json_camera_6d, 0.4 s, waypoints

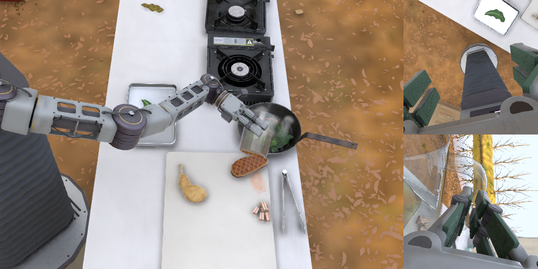R 196 -21 1689, 77 61 -20, -9 -21 -97, 9. L -379 -569 1480, -4 58 82, 71 59 -38, 112. Camera 1598, 4 -58 -82
{"right": {"position": [0.196, -0.021, 1.689], "rotation": [0.633, -0.767, 0.102, -0.095, -0.208, -0.974], "gripper": 0.009}, "left": {"position": [-0.379, -0.569, 1.480], "rotation": [0.705, -0.562, 0.434, 0.708, 0.594, -0.381], "gripper": 0.112}}

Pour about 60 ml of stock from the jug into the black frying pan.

{"right": {"position": [0.193, -0.016, 1.683], "rotation": [0.627, -0.778, 0.043, -0.113, -0.145, -0.983], "gripper": 0.000}, "left": {"position": [-0.379, -0.569, 1.480], "rotation": [0.705, -0.562, 0.433, 0.708, 0.593, -0.382], "gripper": 0.112}}
